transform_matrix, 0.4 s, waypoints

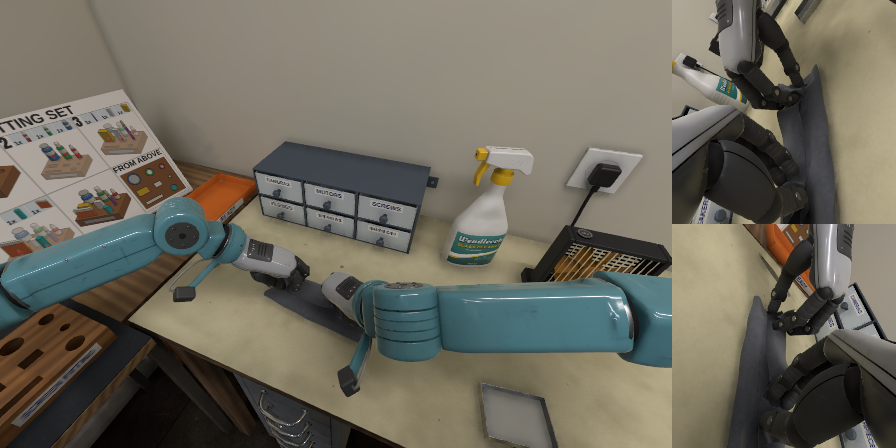R 449 81 32, 25 -4 -97, 59 80 12, 13, tips 16 33 124, 21 61 125, 4 62 125. L 474 206 34, 26 -3 -97, -27 96 -11, 13, tips 15 -33 124, 21 -61 125, 4 -62 125. Base. Camera 179 23 479, 73 21 -66, 27 -96 0
right matrix: -0.771 0.586 0.250 0.449 0.597 0.801 -0.036 0.081 -0.222 0.121 -0.968 0.032; gripper: 0.013; thumb: 0.016 0.033 0.124; index: 0.021 0.061 0.125; middle: 0.004 0.062 0.125
left matrix: -0.928 -0.270 0.258 0.474 -0.288 0.957 -0.035 0.206 -0.237 -0.106 -0.966 0.034; gripper: 0.013; thumb: 0.015 -0.033 0.124; index: 0.021 -0.061 0.125; middle: 0.004 -0.062 0.125
base: 0.000 0.000 0.000

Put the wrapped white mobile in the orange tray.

right matrix: -0.771 0.586 0.250 0.448 0.597 0.801 -0.036 0.080 -0.222 0.121 -0.968 0.038; gripper: 0.016; thumb: 0.015 0.032 0.124; index: 0.022 0.063 0.125; middle: 0.004 0.063 0.125
left matrix: -0.928 -0.270 0.258 0.473 -0.288 0.957 -0.035 0.206 -0.237 -0.106 -0.966 0.040; gripper: 0.017; thumb: 0.015 -0.030 0.124; index: 0.021 -0.062 0.125; middle: 0.004 -0.063 0.125
